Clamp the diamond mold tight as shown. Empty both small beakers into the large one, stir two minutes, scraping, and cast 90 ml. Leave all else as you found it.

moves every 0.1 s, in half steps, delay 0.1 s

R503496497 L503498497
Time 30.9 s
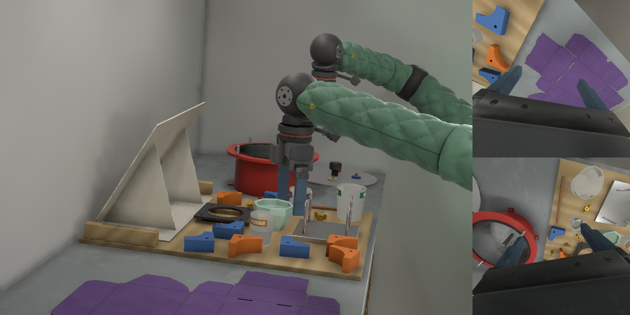C511 R564580775500600500518500402110e646552867 L534592622500600500518500402110e630556541

R497494497500506500500
R487488496501514499500
R472482492500526497500 L503496500
R457474486500538497500
R443466484500550497500e459446454
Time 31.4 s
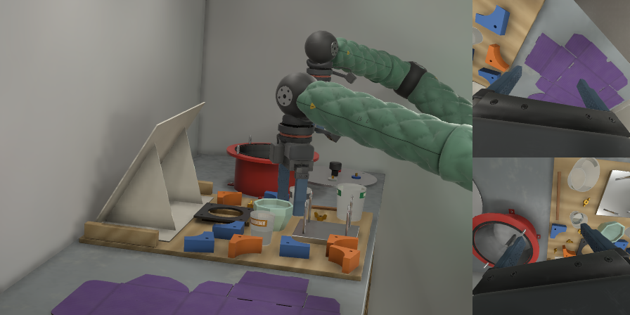C511 R559578774502600500505500400110e644549865 L534592622500600500518500402110e630556541

R432458481500560494500e456434445
R425454479499568493500e449436438
R421452478497570494500e446442435
R421456478497570494500e447448434
R421454478496570496500e448452433
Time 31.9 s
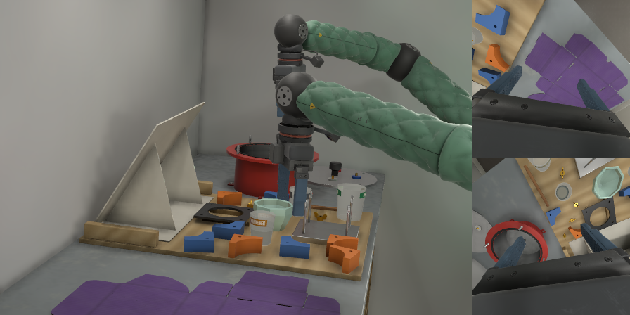C511 R540568770507600496451500413110e635535853 L534593622500600500518500402110e629556541

R421454478496570499500e450456431
R419456477496570499500e443478438
R419460477494570500500e437494441
R415466478493570499500e440490438
R414468477493572499500e446480430
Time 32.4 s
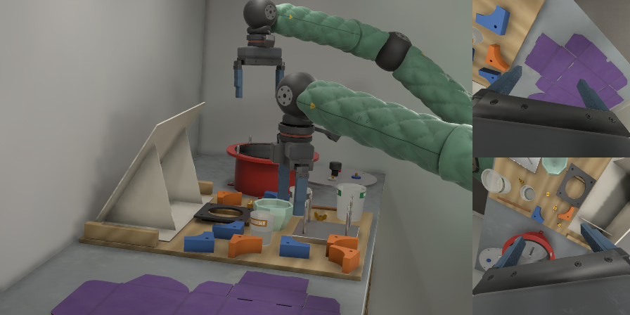C511 R518558764505599488409499459110e624526839 L534592622500600500518500402110e630556541

R415470475494570500500e441494434
R416474477494570503500e437508438
R412480478493570501500e440504433
R412482478493570501500e444494423
R411484477494572503500e438506423
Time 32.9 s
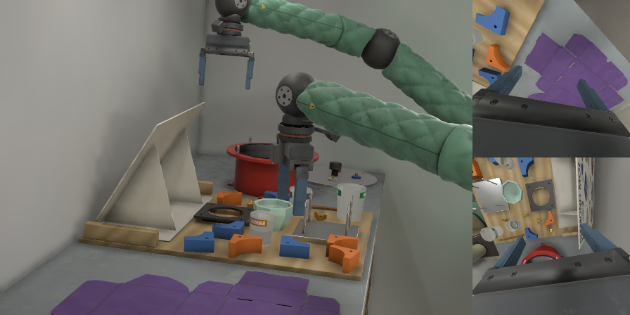C511 R495552759496598481402500520110e612524824 L534592622500600500518500402110e630556541

R411488477494570503500e436518423
R411492480493568504500
R419494482494562506500
R436496485497552506500
R453494488499540504500
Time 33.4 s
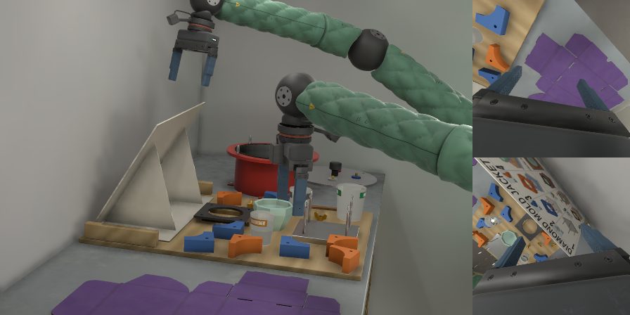C511 R472551754483597482430501571110e600524808 L534593622501600500518500402110e630556541

R469494492500528503500
R484496496500514503500
R494496497500506503500
hold
R504496499
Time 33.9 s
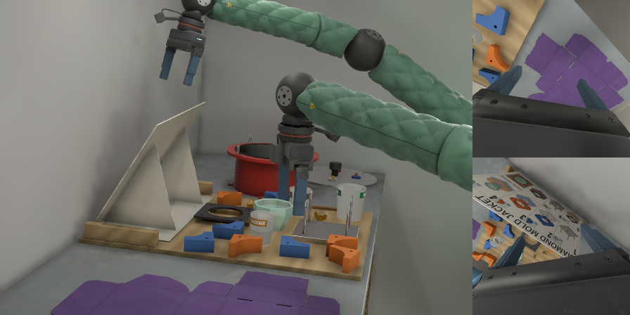C511 R466550753478596485444500583110e597524801 L534592622500600500518500402110e630556541

hold
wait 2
R506494497
R507492496
hold
hold
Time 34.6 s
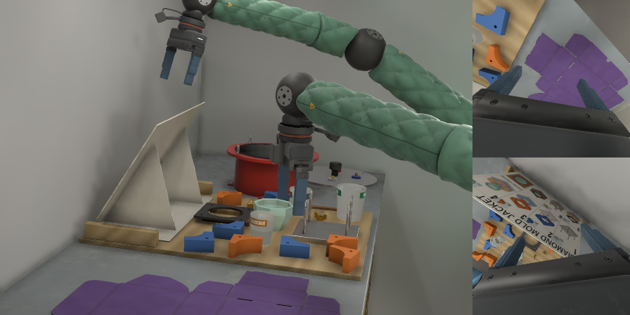C511 R466550753478596485444500583110e597523801 L534592622500600500518500402110e630556541

hold
R516486501501496499500 L504498482
R531478503503492497460 L508498463
R562488505504486496460 L515496445
R589510509504478493460 L516496438
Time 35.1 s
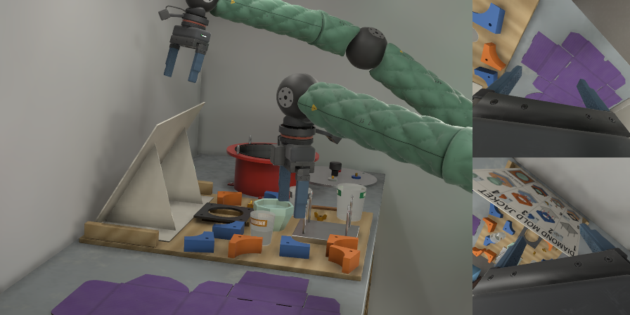C511 R470548753480597486441500580096e598522802 L534593617500600500518500402110e631556539

R605528516506474491460e525528575 L514498446
R606540517508472491472 L510498462
R605546516508472491500 L504500479
R606548515508472491500
R605544513507472493500e532522556
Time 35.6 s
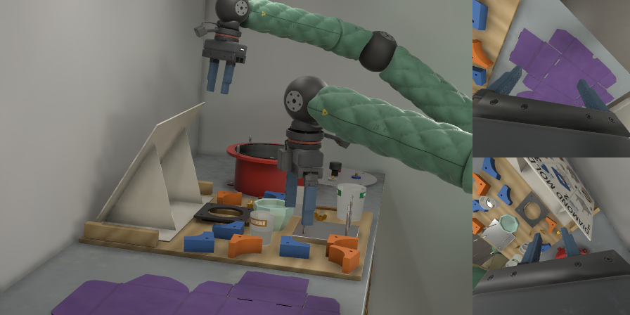C511 R496557757489599488424499565039e610526823 L537593607500600500518500402110e637559533

R609544515508472491500 Le492498509
R609544515508472491500
R609546515510472493500
R603550515508472494500
R596556513510474496500e527530544
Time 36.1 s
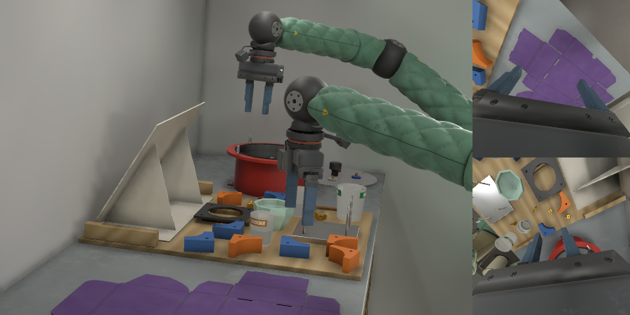C511 R522569760497600494410499544039e621532841 L537593607500600500518500402110e637558533

R581562512508478494500e520528534
R564564506507484496500e510528524
R544570504503490497500e502532518
R531574503501492499500e496532513
R517576503e486538509
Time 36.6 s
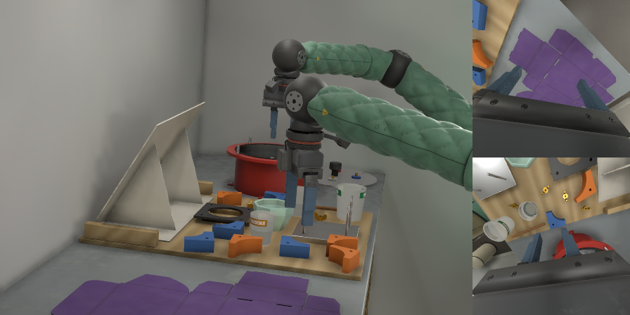C511 R538587763500600499405500530039e629540852 L536593607500600500518500402110e637558533

R510580501501498499500e477554509
R504576499
R504580499
R503576497
R501574499
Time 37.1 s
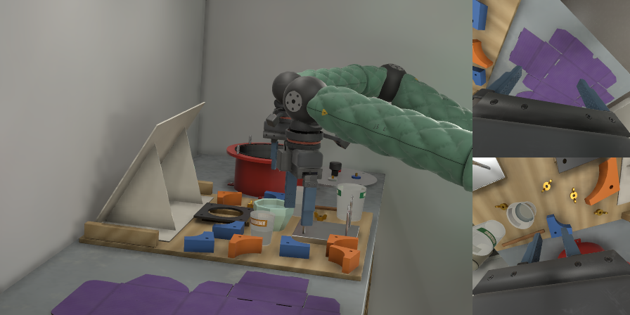C511 R540608763500600500404500528039e627551855 L536593607501600500518500402110e637558533

R501560499
R503542500e487506493
R503520500e489500492
hold
R503496497
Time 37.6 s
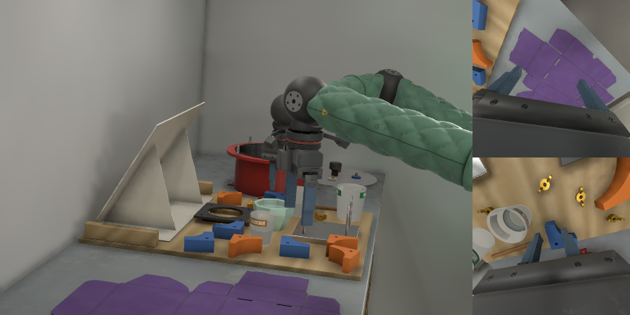C511 R540620763501600500404500529039e626555856 L536593607500600500518500402110e637558533

hold
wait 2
L504496499
L506494497
hold
hold
